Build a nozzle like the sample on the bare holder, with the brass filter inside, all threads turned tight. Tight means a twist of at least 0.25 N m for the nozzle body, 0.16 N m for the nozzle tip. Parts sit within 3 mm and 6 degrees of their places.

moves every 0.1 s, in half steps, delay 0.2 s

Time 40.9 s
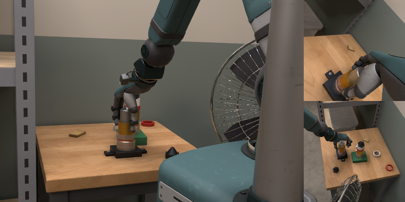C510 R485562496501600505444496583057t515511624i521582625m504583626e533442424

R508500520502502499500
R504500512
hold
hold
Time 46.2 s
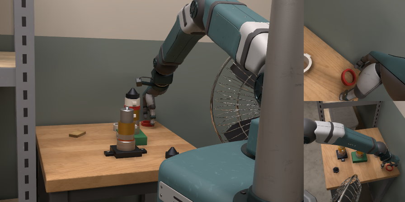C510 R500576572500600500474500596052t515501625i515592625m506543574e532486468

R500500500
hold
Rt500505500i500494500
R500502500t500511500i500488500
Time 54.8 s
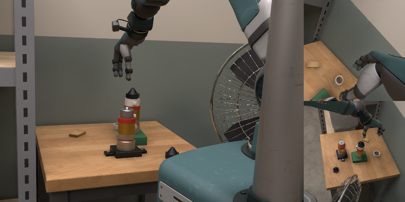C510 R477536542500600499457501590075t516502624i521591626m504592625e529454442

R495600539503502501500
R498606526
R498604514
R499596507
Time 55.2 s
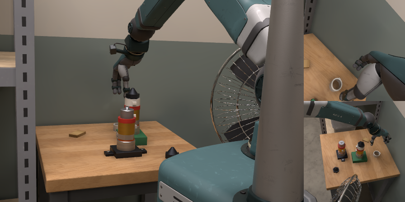C510 R476555551500600500458500591075t516502624i521591626m504592625e525467453

R498572501
R500548500
R502524499
R502508499
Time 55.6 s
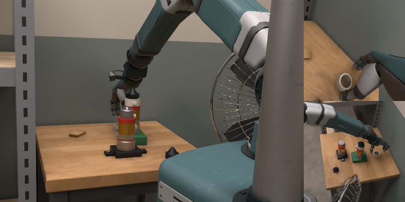C510 R476571552500600500458500591075t516502624i521591626m504592625e523474458

hold
hold
R499518498t500507500i500496500m500494500
R499532498t500513500i500489500m500488500
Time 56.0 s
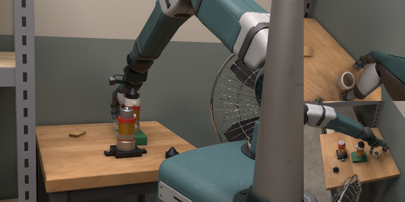C510 R476572552500600500458500591075t515502624i521591626m504592625e523475458

R499528498t500513500m500488500
Rt500511500i500489500m500488500
Rt500510500i500489500m500488500
Rt499501500i500493500m500495500
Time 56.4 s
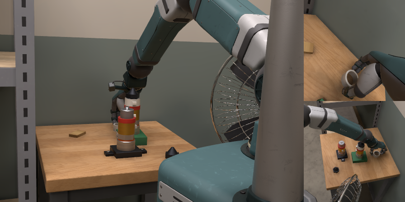C510 R476577552500600500458500591052t516514624i521581626m504580625e522477459

Rt500503499i500497499m500502499
Rt501511498i500494498m500503499
Rt502517497i500491498m500500499
Rt502515498
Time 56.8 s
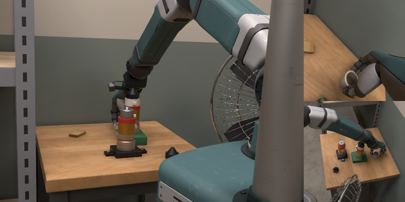C510 R476577552500600500458500591046t515515624i521577626m504575625e522477459

Rt502515498i499487498m500494499
hold
R500494500i499486498
R500472500m500498500
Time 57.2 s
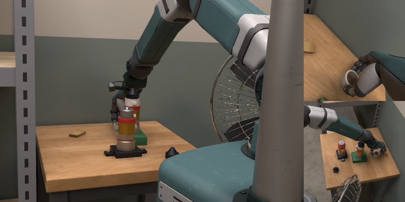C510 R476577552500600500458500591043t515518624i522578625m504572624e522477459

R500444500
R500412500
R501394497
R503384485
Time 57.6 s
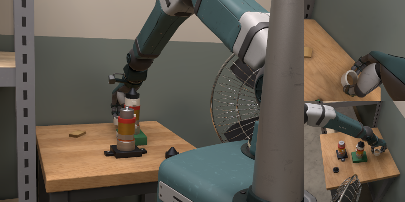C510 R476569552500600500458500591043t515518624i521578625m504572624e523474458

R504386469
R507394449500498500500
R510408432500496500500
R512424415499496498500
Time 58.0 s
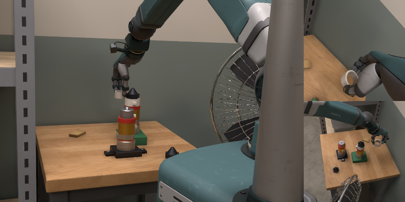C510 R476546548500600500458499591043t515518624i521578625m504572624e526462450

R514438400497494499500
R515462391497494499500t503515497
R515486386497492499500
R515514386500492500500
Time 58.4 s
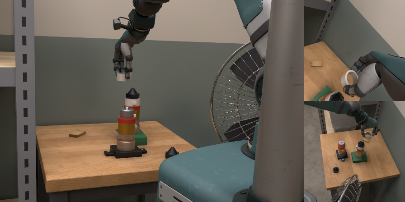C510 R480530526500600501454499589043t515518624i521578625m504572624e534444429

R514538392500492500500
R512552397497492499500
R511556409497492499500
R507550435
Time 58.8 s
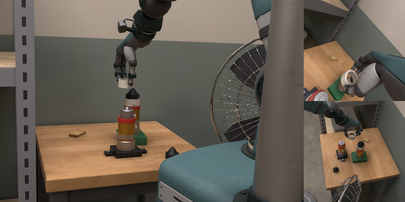C510 R483536504500600501449499586042t516518624i521578625m504572624e539437415

R505538461
R500520482497498499500
hold
hold
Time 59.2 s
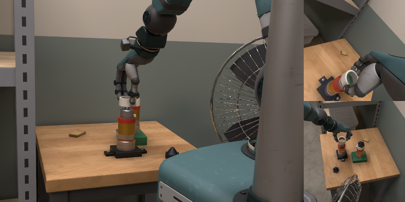C510 R484544494500600500447500585042t516518624i521578625m504572624e540437413

hold
R499502503
R499504503
R501510502
R501514502
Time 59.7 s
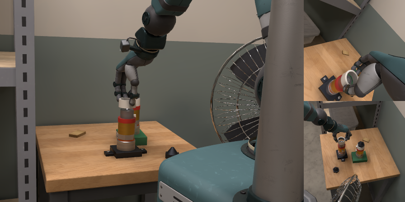C510 R484544494500600500447500585042t516518624i521578625m504572624e539437413

R500518500
R500520500
R500522500
R500524500
